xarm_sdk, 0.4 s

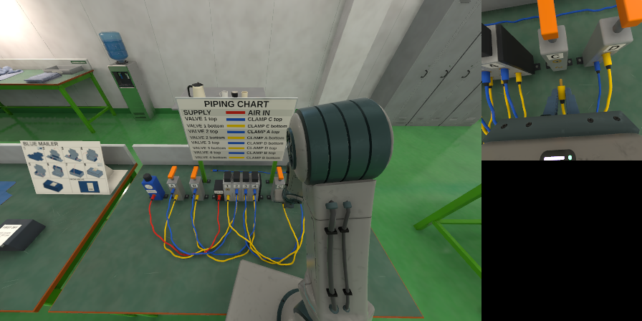R 451 98 129, 40 9 -91, 21 -98 -1, 13. Base. Camera 3 172 764, 70 20 -68, 27 -96 0
arm.set_servo_cartesian([450.6, 97.8, 129.1, -179.6, -24.5, 11.9])
arm.set_gripper_position(104)
base.move(0.0, 0.0, 0.0)

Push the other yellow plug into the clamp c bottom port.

arm.set_servo_cartesian([470.9, 105.7, 76.1, -179.5, -24.5, 14.6])
arm.set_gripper_position(3)
base.move(0.1, 0.0, 0.0)
